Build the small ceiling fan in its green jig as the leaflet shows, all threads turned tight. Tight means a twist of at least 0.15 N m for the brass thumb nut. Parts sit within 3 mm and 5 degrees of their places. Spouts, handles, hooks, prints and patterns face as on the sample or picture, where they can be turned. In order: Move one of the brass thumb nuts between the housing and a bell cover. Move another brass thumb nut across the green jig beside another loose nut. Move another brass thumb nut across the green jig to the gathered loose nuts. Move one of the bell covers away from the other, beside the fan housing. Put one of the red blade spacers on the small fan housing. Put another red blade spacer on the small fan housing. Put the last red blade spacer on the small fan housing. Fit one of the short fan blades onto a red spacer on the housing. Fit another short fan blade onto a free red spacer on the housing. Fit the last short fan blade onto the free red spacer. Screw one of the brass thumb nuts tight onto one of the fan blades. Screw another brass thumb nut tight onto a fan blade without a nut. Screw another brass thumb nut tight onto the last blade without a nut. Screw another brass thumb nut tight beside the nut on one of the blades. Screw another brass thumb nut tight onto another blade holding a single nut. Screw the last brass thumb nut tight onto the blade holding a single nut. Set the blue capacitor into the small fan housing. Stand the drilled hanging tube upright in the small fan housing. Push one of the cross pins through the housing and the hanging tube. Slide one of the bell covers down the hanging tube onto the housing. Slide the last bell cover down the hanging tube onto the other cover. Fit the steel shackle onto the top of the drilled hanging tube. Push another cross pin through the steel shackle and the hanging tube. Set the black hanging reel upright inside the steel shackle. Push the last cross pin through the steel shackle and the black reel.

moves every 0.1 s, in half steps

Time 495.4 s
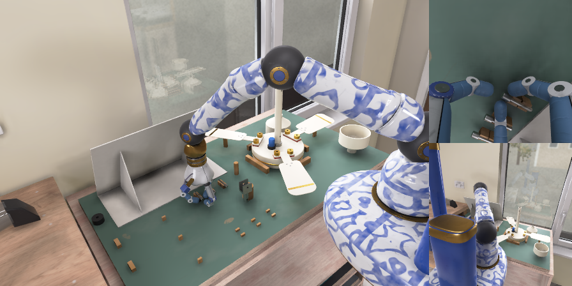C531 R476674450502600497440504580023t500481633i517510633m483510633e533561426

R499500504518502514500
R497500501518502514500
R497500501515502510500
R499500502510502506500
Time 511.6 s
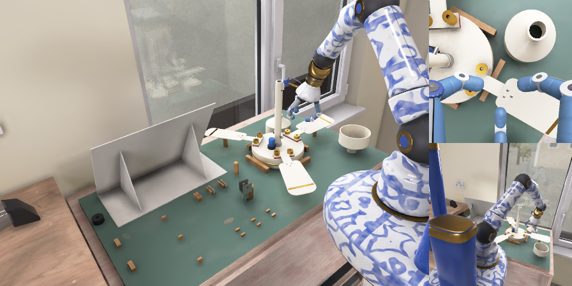C531 R570648532472595512581517556051t500467634i529517634m471517634e595539461

R496500511493514502500t500497504i504502505m497502505
R494500521489526502500t500498502i502501503m498501502
R492502527486534503500t500495506i505503507m495503507
R494500528486536503500t500498502i501500501m499501501
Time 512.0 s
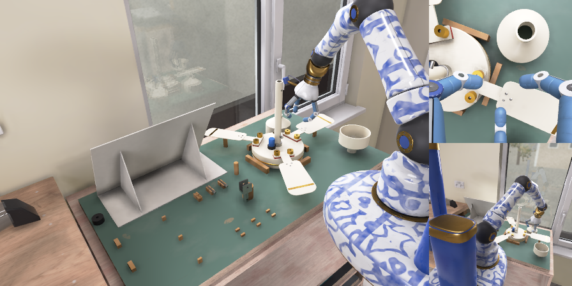C531 R569648535472595510587521544057t500464637i532519638m468518638e592543463

R492500525484534502500t500494507i505503507m495503507
R492500525484534502500t500498501i500500501m500500501
R494502526487534501500t500494505i505503505m495503505
R494502526487534501500t500501500i500500501m500500501
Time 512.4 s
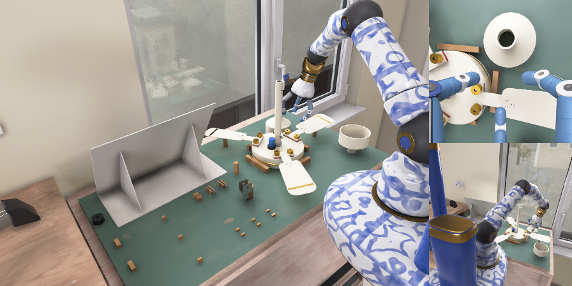C531 R567648541472596506595527518066t500460643i536521643m464521643e589549467

R495502524487536501500t500494503i505503503m495503503
R495502524487536501500t500497502i502501502m498501502
R496502522489536502500t500491502i506504501m494504501
R498502521489534502500t500499501i500500501m500500501
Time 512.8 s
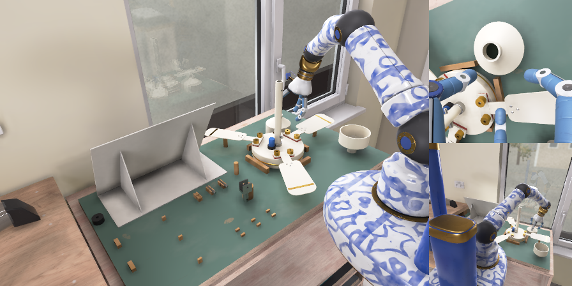C531 R566649547472596504595528486077t500453646i540523646m460523647e586555471

R498502521487534501500t500495500i504502500m496502500
R498504521487534501500t500498500
R496504520487536501500t500492500i508504500m493504500
R499502519487536501500t500498500i502501500m498501500
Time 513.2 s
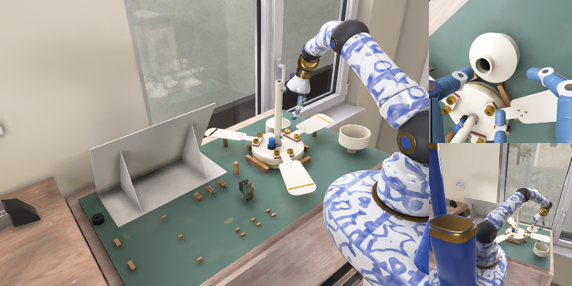C531 R566649550472596501589527463084t500450647i543525647m457525647e586562474

R499502519487534501500t500494500i505503500m495503500
R500504517489536502500t500498500i502501500m498501500
R501506515489534502500t500492500i507504500m493504500
R499504513489532502500t500488500i510506500m489506500
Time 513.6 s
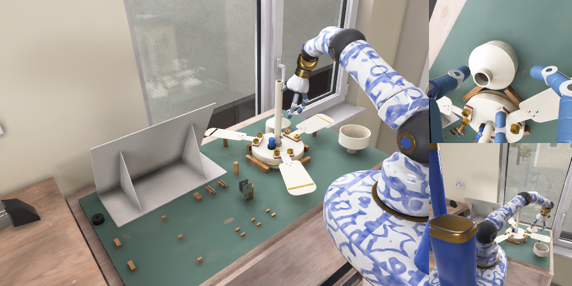C531 R565650554471596499573522436097t500443647i549528647m451528647e586568477

R500506511489530502500t500485500i514508500m486508500
R499506508491526501500t500488500i511507500m488507500
R500508506492520499500t500492500
R500512504494516500500
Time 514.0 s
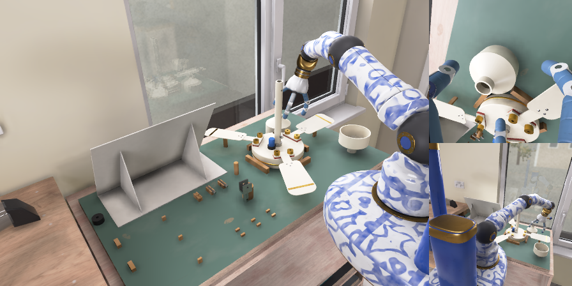C531 R565652556470595498559517421129t500427647i562536647m437536647e587573479

R501518503
R500522500t500501500
R500516500500500500500t500501500
hold
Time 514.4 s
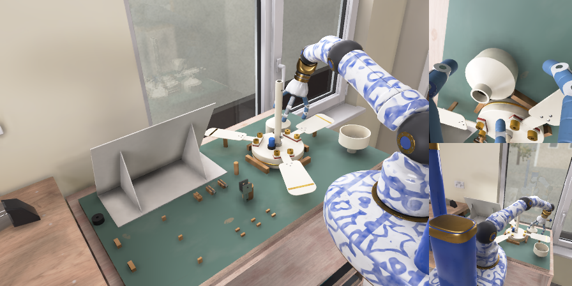C531 R565656557470595498556516419131t500427647i563537647m436537647e587576479

hold
hold
R500510500
R500522500
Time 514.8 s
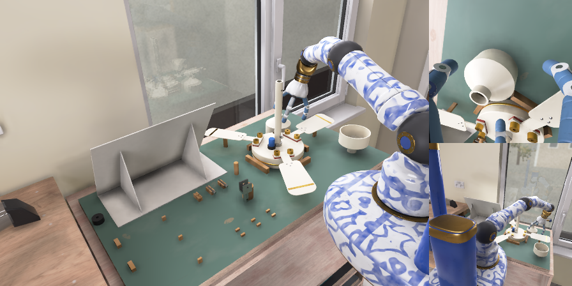C531 R565657557470595498556516419131t500427647i563537647m436537647e587576479

R500532500499502502500
R500536500
R500536500
R500530500
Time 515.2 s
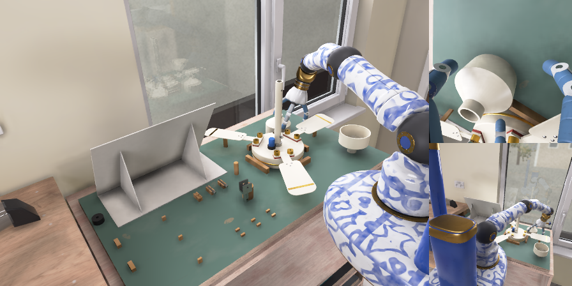C531 R565664557469595498555516418131t500427647i563537647m436537647e587581480

R500524500
R500518500
R500510500
hold
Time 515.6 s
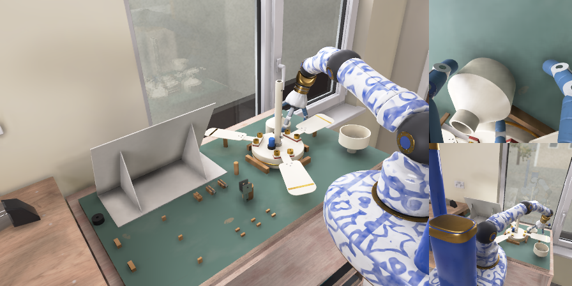C531 R565668557469595498555516418131t500427647i563537647m436537647e588583481

Ri501500500
Rt500503500i499499500m501499500
Rt500508500i494496500m506496500
Rt500511500i491494500m509495500
Rt500509500i491494500m509495500
Rt500503500i491495500m500500499
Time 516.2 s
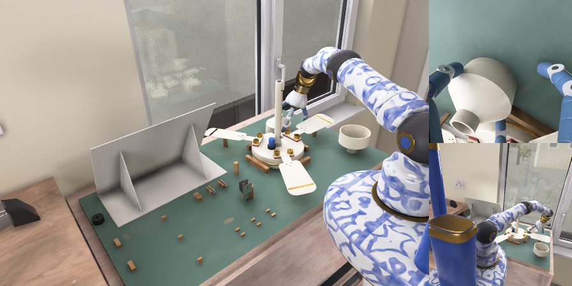C531 R565668557469595498555516418115t500435647i555532647m442534647e588583481

Rt500493500i491495500m497501500
Rt500498501i498499501m504496501
Rt500503501i495497501m511493502
Rt500513501i490494500m518489501
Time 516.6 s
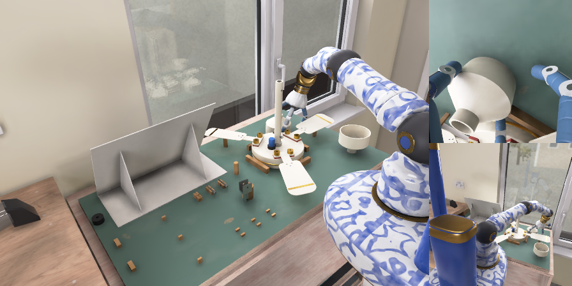C531 R565668557469595498555516418112t500432647i549528647m442534647e588583481

Rm515491500
Rt500514500i491495499m514489500
Ri495497499m512487500
Rm511486500
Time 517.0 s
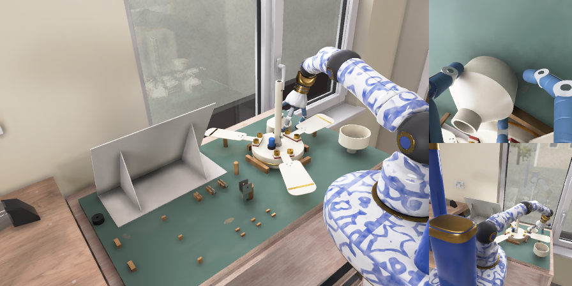C531 R565668557469595498555516418098t500435647i538522647m448535647e588583481

R500498500m511485500
R500484500
R500466500m511484500
R500446494
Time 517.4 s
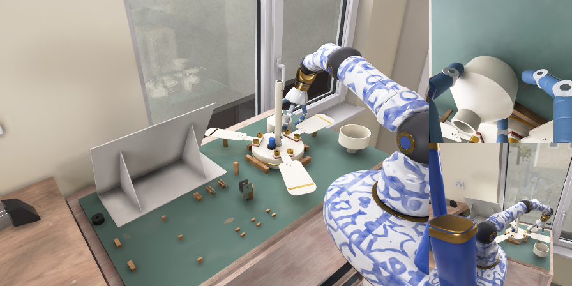C531 R565663557469595498555516418097t500435647i537521646m448535647e587581481

R498428489m510483500
R496414481498502499500
R494402476497504501500
R494398472
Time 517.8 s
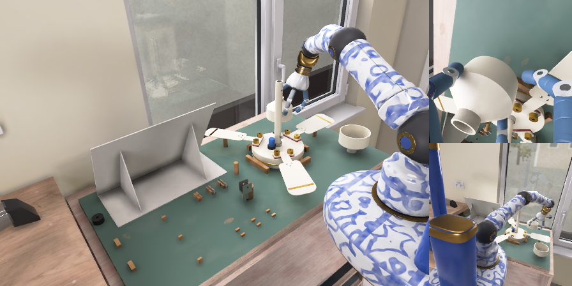C531 R564644552468595498554516417098t500435647i537521646m448534647e586566476

R495398468497502501500
R495398468
R493398467497502501500m510483500
R494398466
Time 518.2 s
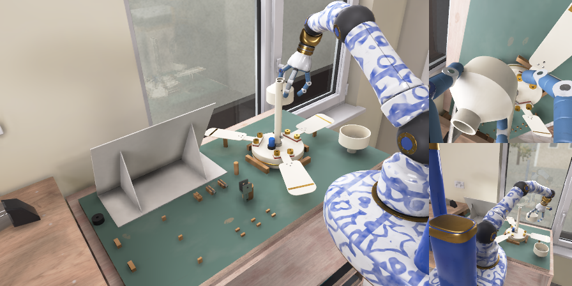C531 R563625546468595498552516416098t500435647i537521646m447534647e585551468

R493398463
R492400460498500499500
R491402456496502500500
R490406449t501512501m510483500
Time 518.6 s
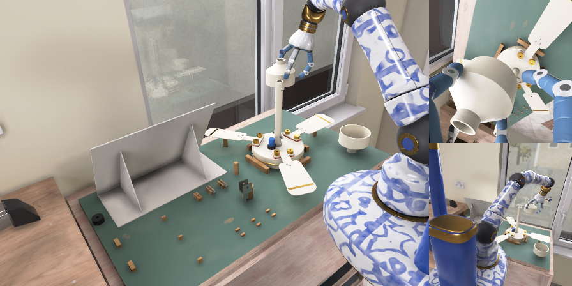C531 R561601536467594497551515415098t500435647i537521646m447534647e585539458

R487414439498500499500
R483430427500496500500
R480450415501496498500
R480482413501494498500
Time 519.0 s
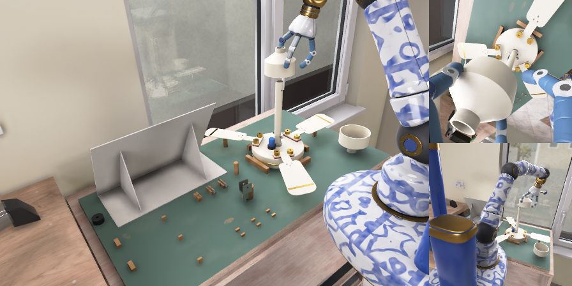C531 R558588520468595498553516416098t500435647i537521646m446533647e586527443

R482514420503492499500
R489546451
R496564481
R500564500498500499500
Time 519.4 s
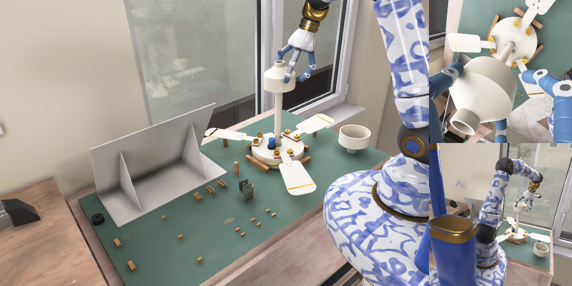C531 R556597511468595498555516418098t500435647i537521646m446533647e587522434

R499556502
R501544498
R501534498
R502518501
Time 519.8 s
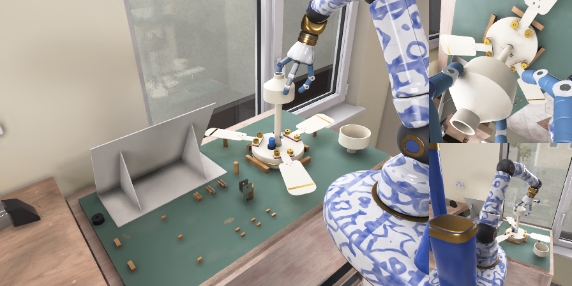C531 R556608511469595497555516418098t500435647i537521646m446533647e585523436

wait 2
R500498500
hold
R500500500
R502502501501500503500
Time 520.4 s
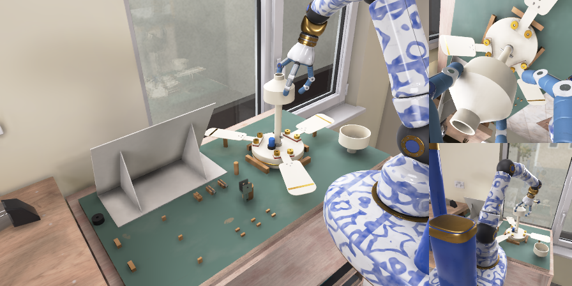C531 R556608512469595497555516418098t500435647i537521646m446533647e585523437

R502506501
R500508500
R500508500
R500508500
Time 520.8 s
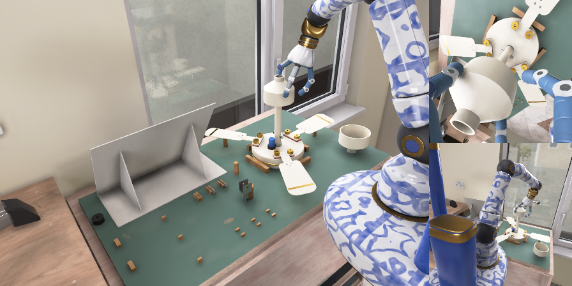C531 R556610512468595498555517418098t500435647i537521646m446533647e585524437

R500508500
R500510500
R500510500
R500508500
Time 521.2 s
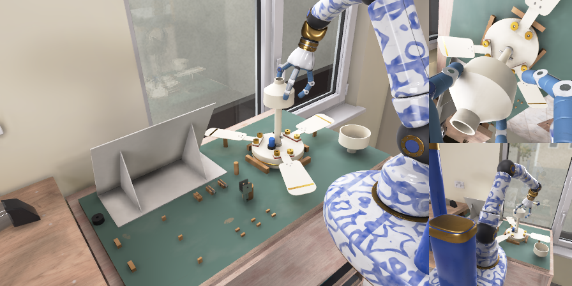C531 R556612512468595498555517418098t500435647i537521646m446533647e585524438

R500508500
R500508500
hold
hold
Rt501513501m510484500
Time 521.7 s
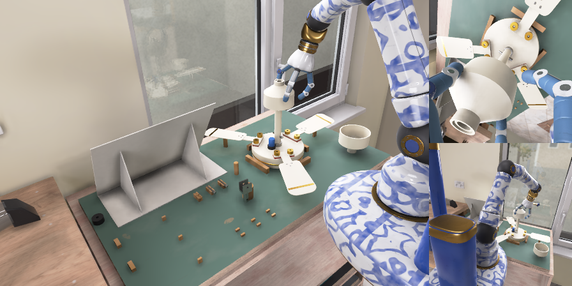C531 R556613512468595498555517418098t500435647i537521646m446533647e585524438

hold
R500502500
R500514500
R501530498
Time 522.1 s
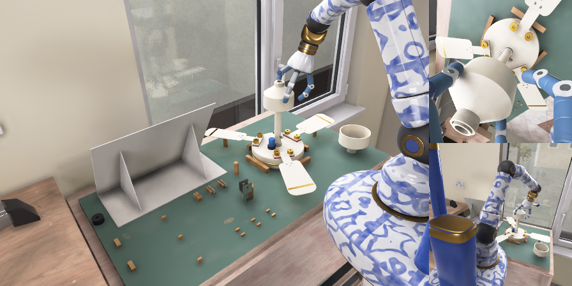C531 R556615512468595498555517418098t500435647i537521646m445533647e585525439

R501542498
R500546500
R500548500
R501548498
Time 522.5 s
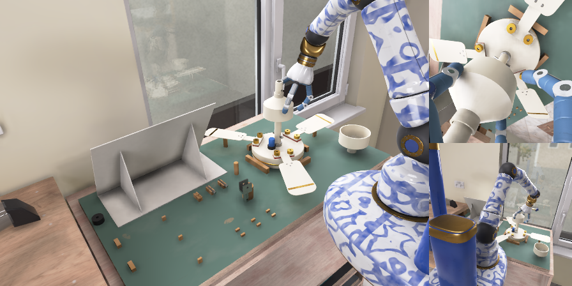C531 R556624512468595497555517418098t500435647i537521646m445533647e583527442

R502548501
R502546501
R500548500
R500546500
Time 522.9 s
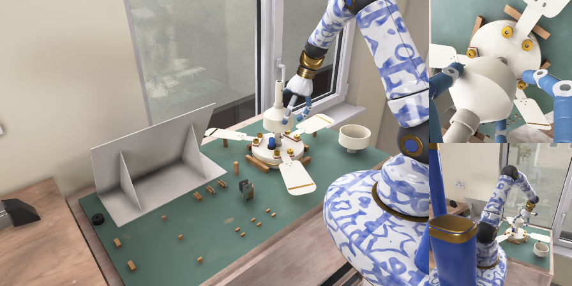C531 R556636512468595497555517418098t500435647i537521646m445533647e582530446

R501546498
R501548498
R500546500
R500548500
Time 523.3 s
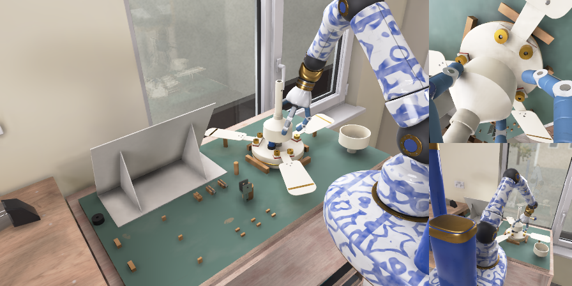C531 R556646512468595497555517418098t500435647i537521646m445533647e580534451

R500544500
R500540500
R501532498
R502524501
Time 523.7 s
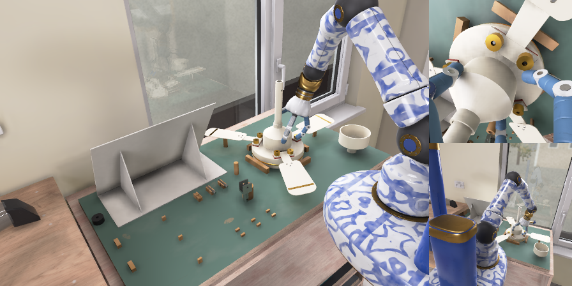C531 R556654512468595497555517418098t500435647i537521646m445533647e580538455

R502512501
R500504500
Rt501513501i500501500
hold
Rt501510501m509488500
Rt500503500i500501500m503496500
Rt500499500i501500500m499500500
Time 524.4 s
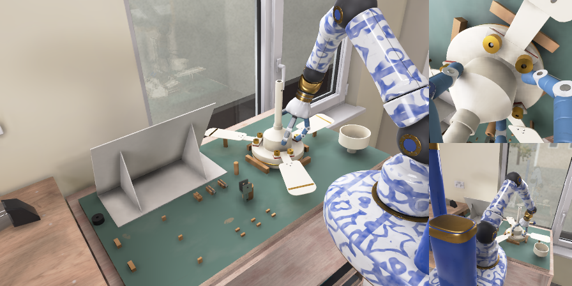C531 R556655512468595498555517418099t500434646i536521646m445534646e579539456

Rt500498500i502500500m499500500
Rt500498500i503501500m499500500
Rt500498500i504502501m498501501
Rt500496500i509505501m495502501
Rt500493499i521512500m490505500
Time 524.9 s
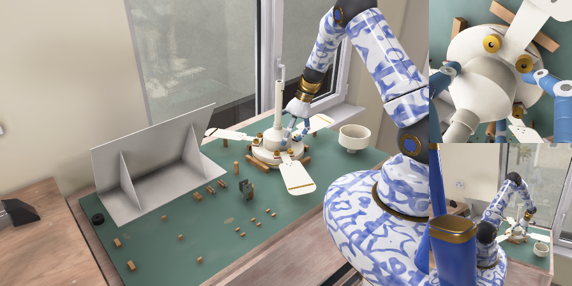C531 R556655512468595498555517418105t500430646i537521646m441535647e579539456

Rt500493500i533519498m490505500
Rt500498500i536521496m494503499
Rt500501501m499500500
Rt500503500i503502499m502498500
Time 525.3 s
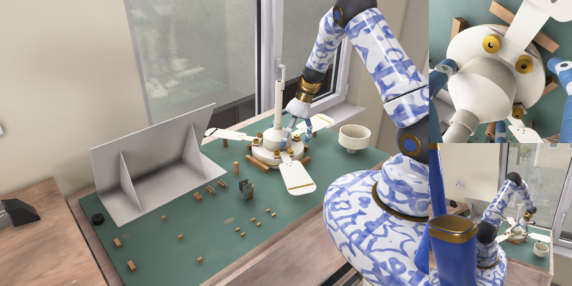C531 R556656512468595498555517418140t500426646i571541644m433539647e579539456

Rt500502500i492496502m503498500
Rm504497500
Ri494497502
hold
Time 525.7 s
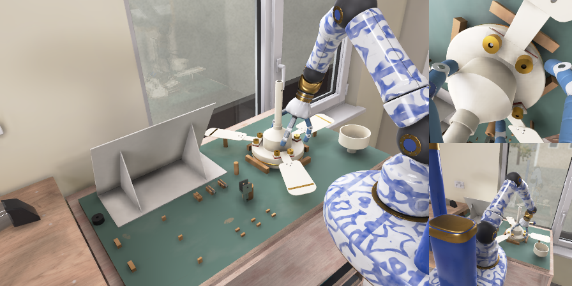C531 R556656512468595498555517418130t500427646i564537646m437536647e580539456

hold
R513488501
R527474502t500501500i497498500m502499500
R542462503500498500500t500501501i497498501m503499501
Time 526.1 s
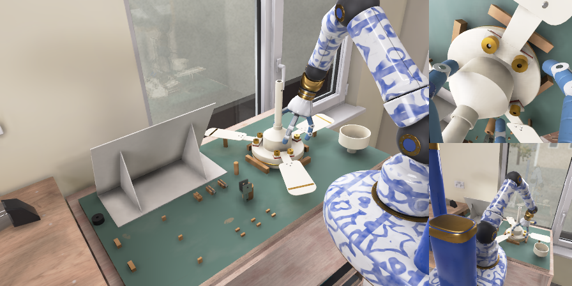C531 R558654512468595498555517418129t500428646i563536647m438536647e581537455

R552458503501494496500t500505502i492495502m508496502
R566464502504486491500t500504500i497498500m503498500
R579472501507480488500
R591480499508476486500t500500499i503502499m497502499
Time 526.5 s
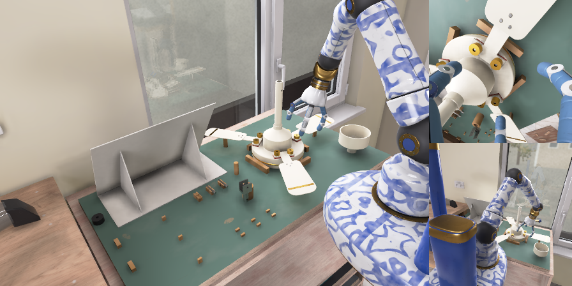C531 R573645512473596498563516424117t500432647i557533647m443533647e586533452

R598482497508474484500t500502500i496498500m503498500
R602484497507474483500t500500499i500500499m500500499
R604486498505476483500t500502500i497498500m503498500
R602490497505474483500t500499500i502501500m498501500
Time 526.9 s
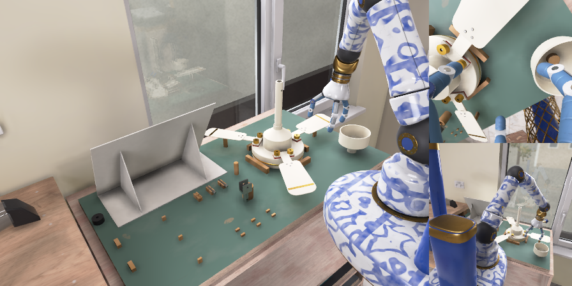C531 R592642512483599499576513436115t500433647i556532647m443533647e591530450

R598492497505474483500i502501500
R587496497504476484500
R572502498501480486500
R550510498501482487500t500501500
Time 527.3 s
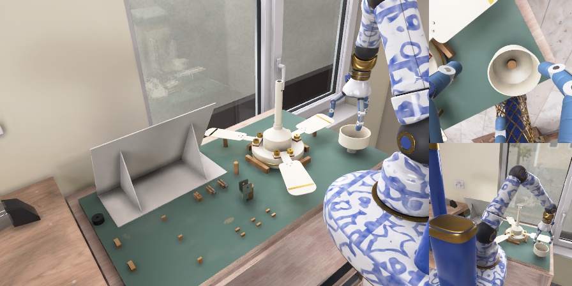C531 R614641511496600500588504453118t500432647i558533647m442534647e596529450

R530516501502486490500
R513522499
R504524500
R500516500
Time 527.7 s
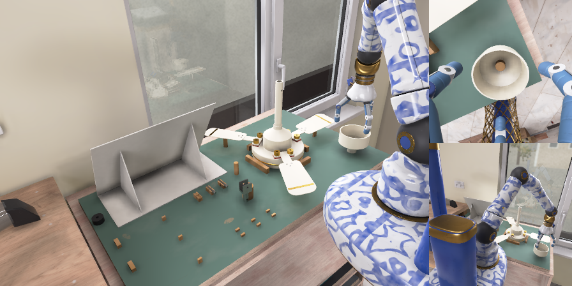C531 R618646511500600501591500459118t500433647i558533647m442534647e596531452

hold
hold
hold
R500512500
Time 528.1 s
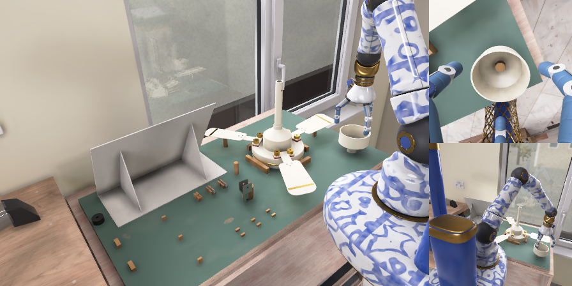C531 R618647511500600501591500459118t500433647i558533647m442534647e596531452

R498526499
R498534499
R500536500
R500530500
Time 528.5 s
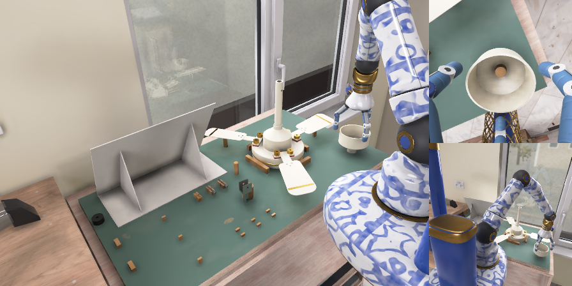C531 R618653511500600501591500459118t500433647i558533647m442534647e596534456

R500522500
R500512500
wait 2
Rt500503500i498499500m501499500
Rt500508500i493496500m506497500
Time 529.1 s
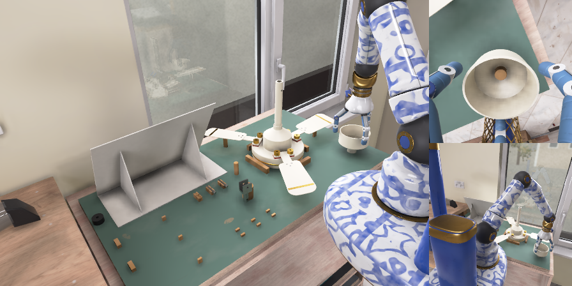C531 R618656511500600501591500459118t500433647i558533647m442534647e596536458

Rt500511500i490494500m509495500
Rt500509500i490494500m509495500
Rt500504500i499500500m508495500
Rt500499500i494497500m505497500
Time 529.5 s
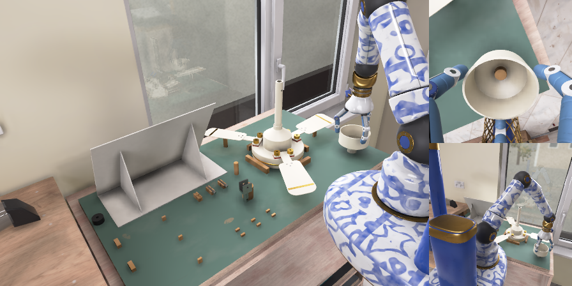C531 R618656511500600501591500459103t500441647i551530647m448530647e596536458

Rt500505500i487492500m512493500
Rt500510500i480489499m517490500
Ri482490500
Rt500511500i483491499
hold
Ri483492499m516492500
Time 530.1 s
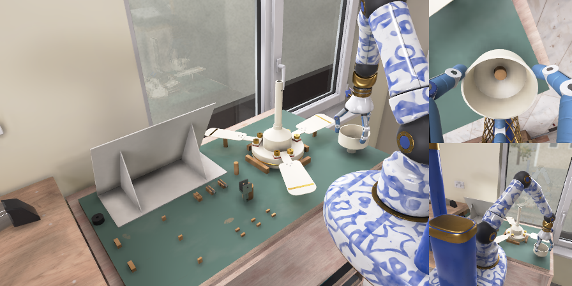C531 R618656511500600501591500459101t500441647i550528647m449528647e596536458

hold
R500496500
R500480500
R500462500
R500444500
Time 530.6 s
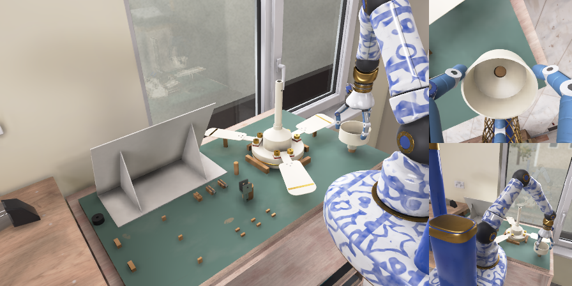C531 R618651511500600501591500459101t500441647i550528647m449528647e596534455

R500430500
R494414500500498500500
R486408499502496501500
R465410497503494503500
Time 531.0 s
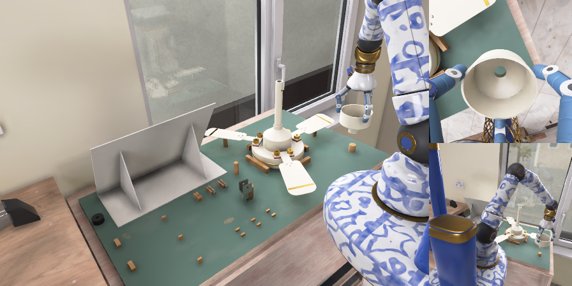C531 R615632511499600502592501460101t500441647i550528647m449528647e595527446

R446414496503492503500
R435420496503492503500
R431422497503492503500i484491499
R429426494503494503500
